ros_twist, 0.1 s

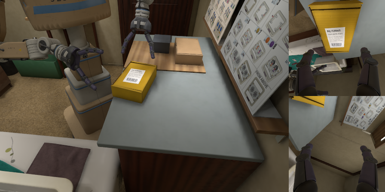R 535 -93 187, 89 43 -17, 1 35 94, 126, tips 0 -75 146, 0 74 147. L 475 128 164, 25 -34 -90, 82 58 1, 126, tips 0 74 146, 0 -72 147. Base. Camera 1065 -258 535, -60 44 -67, 58 81 1

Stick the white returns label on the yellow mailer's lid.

right_twist: {linear: {x: 0.000, y: 0.000, z: 0.000}, angular: {x: 0.00, y: 0.00, z: 0.00}}
right_gripper: {position: 0.126}
right_thumb: {thumb_x: 0.000, thumb_y: 0.000, thumb_z: 0.000}
right_index: {index_x: 0.000, index_y: 0.000, index_z: 0.000}
left_twist: {linear: {x: -0.114, y: 0.167, z: 0.101}, angular: {x: 0.00, y: 0.00, z: 0.00}}
left_gripper: {position: 0.126}
left_thumb: {thumb_x: 0.000, thumb_y: 0.000, thumb_z: 0.000}
left_index: {index_x: 0.000, index_y: 0.000, index_z: 0.000}
cmd_vel: {linear: {x: 0.000, y: 0.000}, angular: {z: 0.00}}
